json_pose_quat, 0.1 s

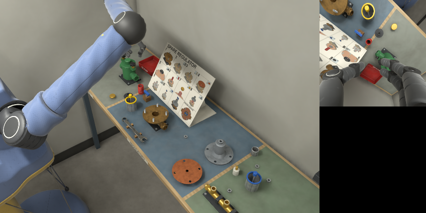R 815 -41 254, 15 1 -99, -39 92 -5, 42, tips 0 -33 177, 15 31 178, -15 31 178. Base. Camera -140 -1196 1233, 51 52 -68, 70 -72 -2
{"arm": {"position": [0.815, -0.041, 0.254], "rotation": [0.077, -0.200, 0.977, -0.011], "gripper": 0.042, "thumb": [0.000, -0.033, 0.177], "index": [0.015, 0.031, 0.178], "middle": [-0.015, 0.031, 0.178]}, "base": [0.000, 0.000, 0.000]}

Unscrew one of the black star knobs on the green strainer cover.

{"arm": {"position": [0.833, -0.014, 0.254], "rotation": [0.041, -0.053, 0.998, 0.000], "index": [0.015, 0.032, 0.178], "middle": [-0.015, 0.032, 0.178]}}
